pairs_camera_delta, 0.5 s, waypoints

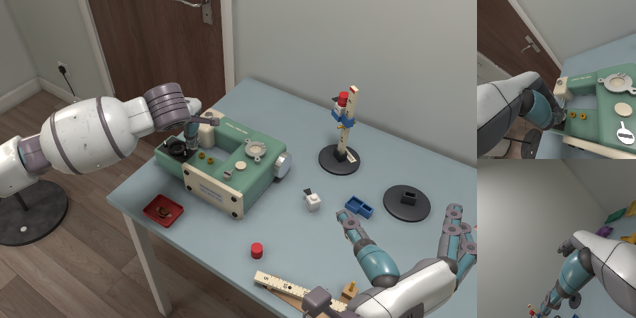R 220 83 577, 12 -61 78, 98 -4 -18, 119, tips 21 -14 152, 30 130 154, 6 130 155. L -124 -55 1121, -1 63 77, -5 77 -63, 0, tips 22 -46 153, 25 -66 155, 9 -56 78. Base. Camera 931, -2 -69 -72

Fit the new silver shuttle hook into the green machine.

R: position x=+0 y=+0 z=+0 | L: position x=-53 y=-24 z=+42 rotation rx=+0.4 ry=-12.8 rz=-12.8 thumb thumb_x=+2 thumb_y=-10 thumb_z=-3 index index_x=+2 index_y=+10 index_z=-4 middle middle_x=+0 middle_y=+0 middle_z=+0 | base forward=+0 left=+0 turn_left=+0.0
